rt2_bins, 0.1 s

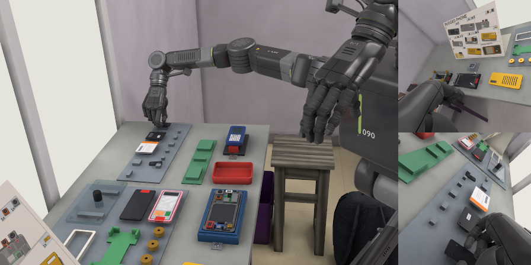R 323 -707 19, 0 0 -100, 72 69 0, 10, tips 18 29 107, 18 63 108, 6 43 69, -10 40 61, -21 40 55. L 396 95 343, 0 0 -100, -100 0 0, 96, tips 15 12 123, 21 -106 124, 4 -106 125, -13 -107 122, -28 -104 102. Base. Camera 915 527 660, -46 -77 -45, -84 54 -7

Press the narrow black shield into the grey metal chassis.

0 128 128 132 128 128 128 255 128 128 128 128 128 128 128 128 127 128 128 127 128 128 127 128 128 128 128 128 128 0 128 128 128 128 128 128 128 128 128 128 128 128 128 128 128 128 128 128
